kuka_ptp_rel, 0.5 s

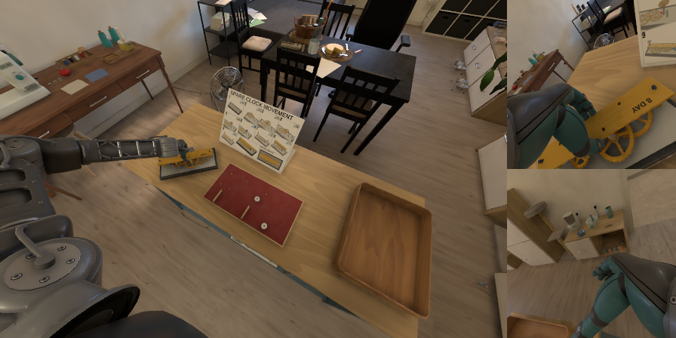R joints -56 10 68 144 54 -58 86, 254 -554 293, 78 25 -57, 9 -95 -29, 96, tips 15 -12 123, 21 106 124, 4 106 125, -13 107 122. L joints 51 90 -88 99 35 -48 94, 419 617 83, -3 2 -100, -63 -78 0, 42, tips 16 -22 124, 24 -79 126, 7 -79 125, -10 -43 56. Torso joints 417. Base. Head 36 59. Camera 215 40 786, 42 31 -85, 59 -81 0

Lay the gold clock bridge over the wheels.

R: PTP_REL {A1 -0.04, A2 -0.06, A3 0.01, A4 0.01, A5 0.03, A6 0.03, A7 -0.05}
L: PTP_REL {A1 -0.32, A2 0.33, A3 -0.11, A4 0.50, A5 -0.45, A6 0.10, A7 0.58}
L: GRIP(27.5)
